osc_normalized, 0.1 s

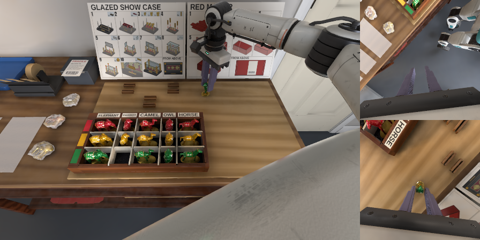R 571 -357 56, 0 0 -100, 99 11 0, 30. L 329 381 241, 0 0 -100, -88 -47 0, 32. Base. Head -25 53. Camera 137 -32 519, 55 -26 -80, -42 -91 0

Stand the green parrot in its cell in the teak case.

[0.000, 0.000, 0.000, 0.006, -0.003, 0.000, 1.00, 0.000, 0.000, 0.000, 0.000, 0.000, 0.000, 0.49, 0.000, 0.000, 0.000, 0.000, 0.000]
